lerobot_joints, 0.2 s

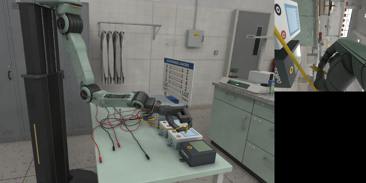R joints 21 15 85 32 -31 -90, 768 -216 153, 63 -56 -54, 75 61 26, 0, tips 22 43 128, 26 66 131, 8 55 75, -13 52 67. Torso joints 705. Base. Camera 680 -1023 528, -18 95 -25, 98 20 3
{"j1.pos": 21.0, "j2.pos": 15.3, "j3.pos": 84.9, "j4.pos": 32.0, "j5.pos": -30.8, "j6.pos": -89.6, "grip.pos": 0, "thumb_x.pos": 22.2, "thumb_y.pos": 43.3, "thumb_z.pos": 128.2, "index_x.pos": 26.1, "index_y.pos": 66.3, "index_z.pos": 130.7, "middle_x.pos": 8.0, "middle_y.pos": 54.6, "middle_z.pos": 75.5, "ring_x.pos": -13.4, "ring_y.pos": 52.2, "ring_z.pos": 67.0, "t1.pos": 704.6, "forward.pos": 0.0, "left.pos": 0.0, "turn_left.pos": 0.0}

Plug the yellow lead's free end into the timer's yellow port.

{"j1.pos": 22.5, "j2.pos": 16.6, "j3.pos": 80.8, "j4.pos": 44.4, "j5.pos": -31.2, "j6.pos": -109.6, "grip.pos": 0, "thumb_x.pos": 24.2, "thumb_y.pos": 57.3, "thumb_z.pos": 121.2, "index_x.pos": 28.1, "index_y.pos": 51.2, "index_z.pos": 122.7, "middle_x.pos": 8.0, "middle_y.pos": 54.6, "middle_z.pos": 75.4, "ring_x.pos": -13.3, "ring_y.pos": 52.2, "ring_z.pos": 67.0, "t1.pos": 704.6, "forward.pos": 0.0, "left.pos": 0.0, "turn_left.pos": 0.0}
